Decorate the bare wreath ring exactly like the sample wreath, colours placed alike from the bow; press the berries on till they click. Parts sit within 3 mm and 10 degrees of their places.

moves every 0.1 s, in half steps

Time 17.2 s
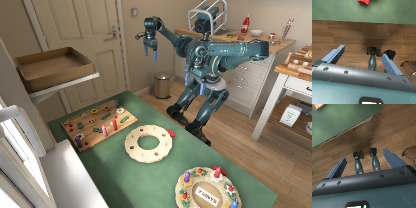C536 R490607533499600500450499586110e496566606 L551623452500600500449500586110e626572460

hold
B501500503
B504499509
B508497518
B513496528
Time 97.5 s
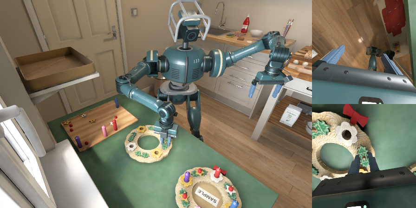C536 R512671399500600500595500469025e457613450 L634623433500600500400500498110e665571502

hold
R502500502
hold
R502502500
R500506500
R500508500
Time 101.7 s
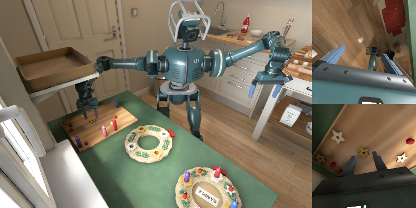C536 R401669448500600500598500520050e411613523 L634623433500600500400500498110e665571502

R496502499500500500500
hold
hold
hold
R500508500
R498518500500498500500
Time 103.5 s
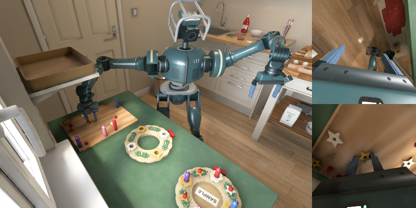C536 R401676448500600500598500521038e411613522 L634623433500600500400500498110e665571502

hold
hold
R502486498500500500492
R509474497
R532468493
R557470487500502500500
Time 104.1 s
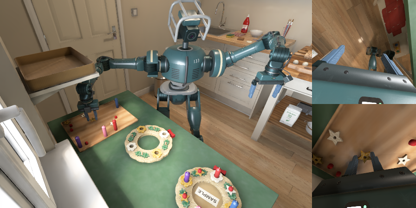C536 R404672447500600500598500521037e411613522 L634623433500600500400500498110e665571502

R582474481500504500500
R595480479500506500500
R603486478500506498500
R603488478500506498500
R603490478500506498500
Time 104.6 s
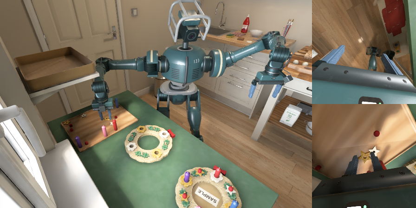C536 R428666442500600500599500516037e411613515 L634623433500600500400500498110e665571502

R603492478500508500500
R603494478500508500500
R603494478500508498500
R603494478500508498500e516498428
R603494478500508500500e520494424
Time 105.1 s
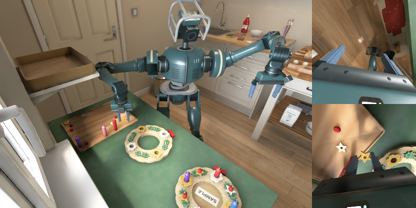C536 R456664436500600500600500509037e414614499 L634623433500600500400500498110e665571502

R603494478500506500500
R602496480500506498500
R603496478500508498500
R601498478500508500500
R592502480
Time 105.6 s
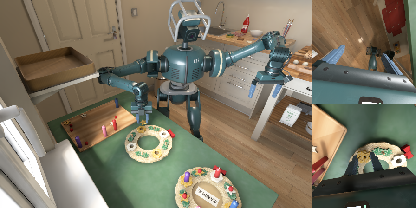C536 R483663431500600501600500502037e424615477 L634623433500600500400500498110e665571502

R578506484498502498500
R553508488498502498500e532500463
R532510493e518494479
Re509498491
R502502498
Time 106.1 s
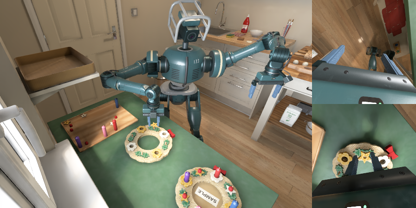C536 R496665428500600500600500501037e432615467 L634623433500600500400500498110e665571502

hold
hold
hold
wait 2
R500502500
R498504500500502500500
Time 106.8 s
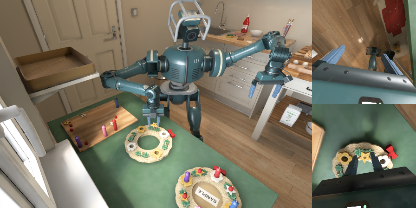C536 R496665428500600500600500501037e432615467 L634623433500600500400500498110e665571502

R498506502
R500508500
R500510500
R500510500
R500510500
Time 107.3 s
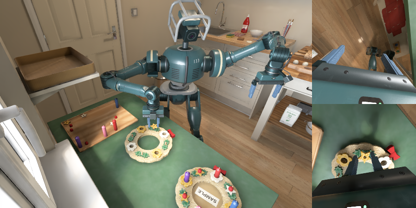C536 R496668428500600500600500500037e432616468 L634623433500600500400500498110e665571502

R500510500
R500510500
R500510500
R500510500
R500508500
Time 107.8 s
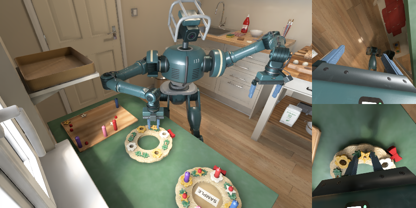C536 R496670428500600500600500500037e432617468 L634623433500600500400500498110e665571502

R500506500
hold
hold
R500502500500500500510
hold
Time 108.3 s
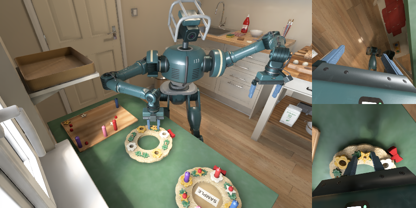C536 R496671428500600500600500500046e432617468 L634623433500600500400500498110e665571502

hold
hold
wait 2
R498484502
R491470505500500500503
R465466517
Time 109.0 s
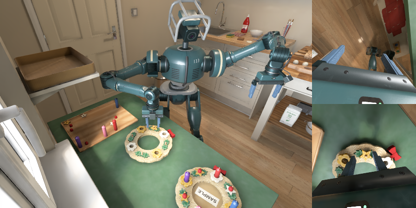C536 R495667429500600500600500500050e431616468 L634623433500600500400500498110e665571502

R436470530500498500500
R415482539500496500500
R402494541502492500500
R395502536502490500500
R392502527500490500500
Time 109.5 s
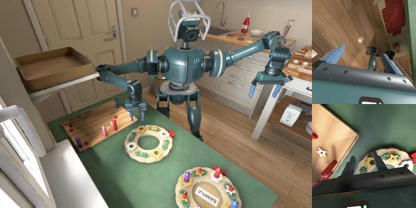C536 R470664438501600500600499506050e418615489 L634623433500600500400500498110e665571502

R389502521500490502500
R390502515500488502500
R389502510500488502500
R387502508500490500500
R390502506502490500500
